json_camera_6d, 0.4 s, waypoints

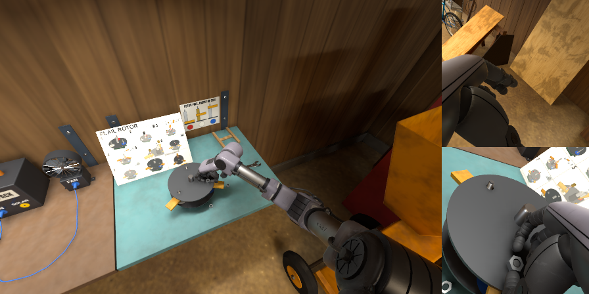R -61 162 870, 0 76 65, -96 -18 20, 13, tips 15 27 109, 23 66 109, 5 44 74, -11 40 66, -27 38 59. L -563 428 42, -82 39 42, 3 -71 71, 96, tips 15 12 123, 26 -105 124, 5 -106 125, -16 -106 122, -40 -102 103. Base. Head -58 45. Camera 854, 0 -71 -71
{"right": {"position": [-0.061, 0.162, 0.870], "rotation": [-0.271, 0.626, -0.731, -0.962, -0.179, 0.204], "gripper": 0.013, "thumb": [0.015, 0.027, 0.109], "index": [0.023, 0.066, 0.109], "middle": [0.005, 0.044, 0.074], "ring": [-0.011, 0.040, 0.066], "little": [-0.027, 0.038, 0.059]}, "left": {"position": [-0.563, 0.428, 0.042], "rotation": [-0.572, -0.593, -0.566, 0.031, -0.706, 0.708], "gripper": 0.096, "thumb": [0.015, 0.012, 0.123], "index": [0.026, -0.105, 0.124], "middle": [0.005, -0.106, 0.125], "ring": [-0.016, -0.106, 0.122], "little": [-0.040, -0.102, 0.103]}, "base": [0.000, 0.000, 0.000], "head": [-1.016, 0.784]}

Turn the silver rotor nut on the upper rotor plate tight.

{"right": {"position": [-0.062, 0.161, 0.869], "rotation": [0.464, 0.606, -0.646, -0.886, 0.330, -0.328], "gripper": 0.013, "thumb": [0.015, 0.026, 0.109], "index": [0.023, 0.066, 0.109], "middle": [0.005, 0.044, 0.074], "ring": [-0.011, 0.040, 0.066], "little": [-0.027, 0.038, 0.059]}, "left": {"position": [-0.563, 0.428, 0.042], "rotation": [-0.572, -0.593, -0.566, 0.032, -0.706, 0.708], "gripper": 0.096, "thumb": [0.015, 0.012, 0.123], "index": [0.026, -0.105, 0.124], "middle": [0.005, -0.106, 0.125], "ring": [-0.016, -0.106, 0.122], "little": [-0.040, -0.102, 0.103]}, "base": [0.000, 0.000, 0.000], "head": [-1.015, 0.784]}
